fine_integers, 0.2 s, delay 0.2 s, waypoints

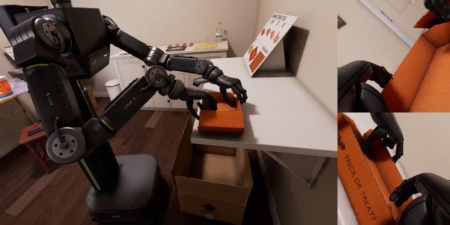R 520 -218 865, 31 -19 -93, 94 22 27, 39, tips 12 17 104, 19 70 105, 5 69 105, -8 34 53, -18 33 48. L 653 -124 848, 37 -36 -86, -48 72 -51, 54, tips 13 -5 101, 20 -72 105, 5 -72 106, -8 -34 55, -17 -33 51. Base. Camera 462 -683 1169, -11 85 -52, 99 5 -13
51983,-21824,86529,17555,21359,707,3946,1201,1700,10419,1890,6952,10491,509,6861,10469,-836,3441,5303,-1793,3292,4825,65258,-12399,84834,-8541,26759,-6911,5378,1298,-537,10127,2042,-7177,10512,541,-7172,10553,-806,-3354,5488,-1749,-3254,5051,0,0,0

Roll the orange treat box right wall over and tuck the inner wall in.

52105,-22694,86348,17601,21421,524,2203,1495,2898,10218,1889,7011,10490,510,6826,10464,-847,3364,5366,-1767,3291,4819,65075,-12342,83490,-8240,26933,-6955,6160,1052,383,10103,2138,-6851,10567,621,-7195,10602,-842,-3291,5820,-1718,-3257,5054,19,-34,5
